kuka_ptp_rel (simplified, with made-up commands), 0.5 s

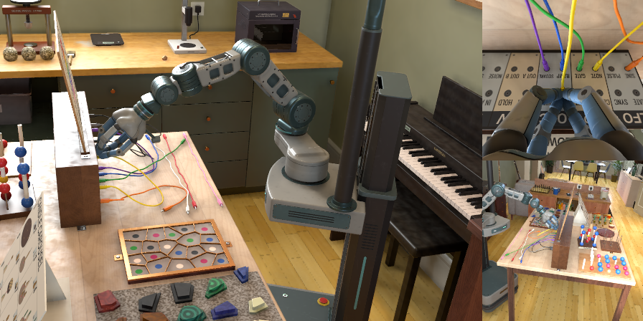R joints 65 -103 36 77 8 21 -40, 664 212 141, 64 33 -70, 11 85 51, 1, tips 0 -11 159, 11 0 159, 0 8 157, -8 0 158. Torso joints 554. Base. Camera 37 1670 925, 12 -88 -45, -98 -17 7

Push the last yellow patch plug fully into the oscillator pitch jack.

PTP_REL {A1 -3.12, A2 2.87, A3 0.40, A4 -2.51, A5 0.56, A6 4.86, A7 -0.31}
GRIP(0.0)
